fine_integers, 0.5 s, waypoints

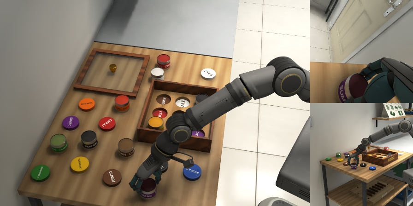R 483 433 859, 0 0 -100, 47 88 0, 45, tips 13 10 104, 18 68 105, 3 67 105. Base. Camera 97 966 1887, 39 -58 -72, -83 -55 -1
48317,43269,85934,7649,30460,-30,4519,1296,971,10448,1753,6761,10550,312,6737,10512,0,0,0

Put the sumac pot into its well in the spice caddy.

47490,29970,93068,7649,30459,-30,3019,1417,3070,10153,1694,5310,10331,362,5943,10369,0,0,0
